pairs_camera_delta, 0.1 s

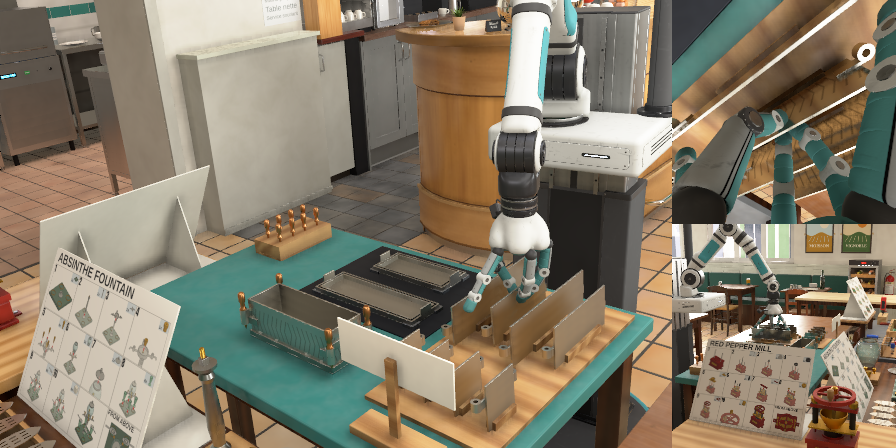R 320 118 1213, 10 93 35, 72 18 -67, 0, tips 0 -8 146, 105 -34 136, 7 6 147, -5 6 149, -104 -34 137. Base. Camera 1497, -9 -93 -37

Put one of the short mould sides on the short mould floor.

position x=+0 y=+0 z=+0 rotation rx=+0.1 ry=+0.0 rz=+0.0 grip=-1 thumb thumb_x=+0 thumb_y=+15 thumb_z=-9 index index_x=-6 index_y=+2 index_z=+4 middle middle_x=-10 middle_y=-11 middle_z=-9 ring ring_x=+11 ring_y=-14 ring_z=-11 little little_x=+4 little_y=+1 little_z=+3 | base forward=+0 left=+0 turn_left=+0.0
